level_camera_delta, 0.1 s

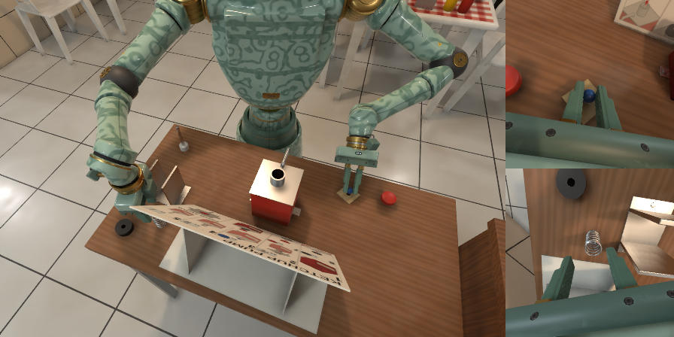R -283 629 325, 1 100 -2, -1 2 100, 46. L 271 700 418, -16 62 -77, -98 0 21, 17. Camera 732, -2 81 58, 100 2 0

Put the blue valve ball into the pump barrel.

R500500500 L483466498500503500483
